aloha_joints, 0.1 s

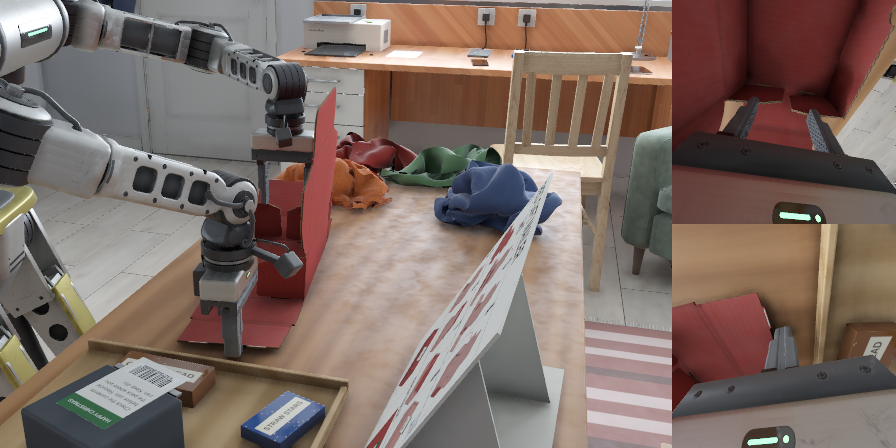R joints 79 53 -107 98 79 -66 55, 425 -265 16, 0 0 -100, -12 -99 0, 0. L joints 72 34 -83 92 75 -87 -43, 464 143 86, 0 0 -100, -99 17 0, 68. Torso joints 417. Base. Camera 579 -1168 534, -2 93 -35, 100 2 1
[1.250, 0.600, -1.446, 1.607, 1.310, -1.524, -0.742, 0.62, 1.373, 0.920, -1.866, 1.705, 1.381, -1.146, 0.963, 0.00, 0.417, 0.000, 0.000, 0.000]

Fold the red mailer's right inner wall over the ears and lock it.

[1.233, 0.581, -1.461, 1.558, 1.312, -1.516, -0.766, 0.63, 1.371, 0.911, -1.855, 1.701, 1.394, -1.140, 0.959, 0.00, 0.416, 0.000, 0.000, 0.000]
